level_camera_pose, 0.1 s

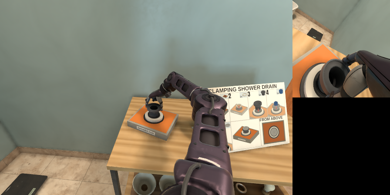R 45 415 631, 0 100 0, -90 0 44, 73, tips 13 -2 104, 20 84 105, 5 83 105, -9 36 47, -19 35 43. Base. Head -62 29. Camera 524, 0 49 87, 100 0 0
R511604408500600500410500544073t500500500i500500500m500500500r500500500l500500500 B500500500 E500500

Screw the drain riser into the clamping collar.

R511605408500600500410500544059t501530499i499489502m500484499
